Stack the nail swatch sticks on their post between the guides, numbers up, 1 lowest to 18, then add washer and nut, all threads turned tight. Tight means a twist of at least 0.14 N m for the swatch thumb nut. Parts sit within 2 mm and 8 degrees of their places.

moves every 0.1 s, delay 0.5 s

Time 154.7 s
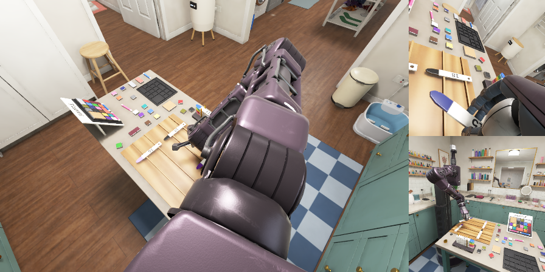C555 R488648349494600501486498599014t512525605i520551606m505552605r492534548l482534544e541561343 E436556

R511500535500520500500
R511500535500520500500
R511500535500520500500
R511500535500520500500
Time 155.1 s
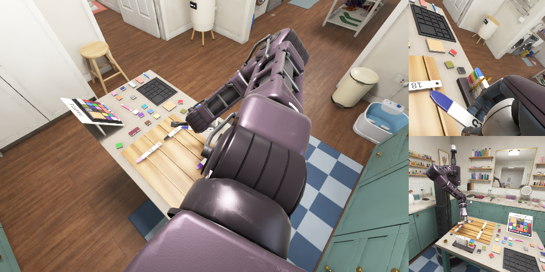C555 R492646364494600503515498599014t512525605i520551606m505552605r491535548l482535543e541557344 E436556

R509501531501518500500
R508503525501514499500
R505504515500509499500
R502502506500504500500
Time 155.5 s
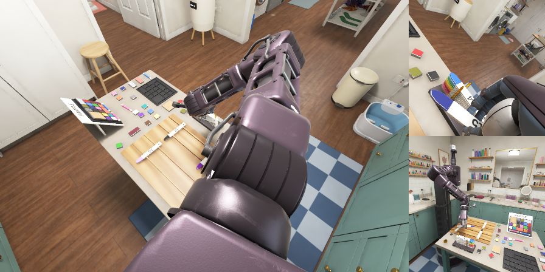C555 R497645379495600504542499591014t513525605i520551606m505552605r491536547l482535543e539559344 E436556

hold
R501500499501500500500
hold
R500501499
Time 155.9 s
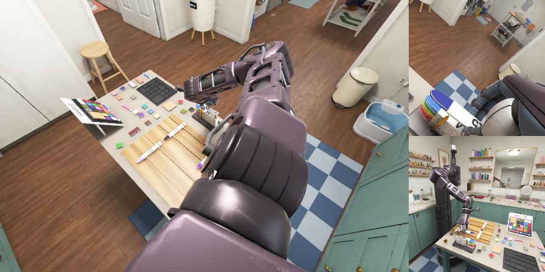C555 R501646393496600505564499577014t513525605i520551606m505552605r491536547l482535543e536565344 E436556

R500505499500501500500
R500509499499502499500
R500511499499502499500
R500510499e497502500
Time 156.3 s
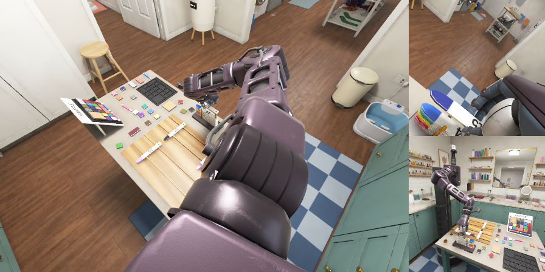C555 R501646394496600505567499575014t513525605i520551606m505552605r491536547l482535543e535566344 E436556

R500510499e496502501
R500508499e497501501
R500506499
hold
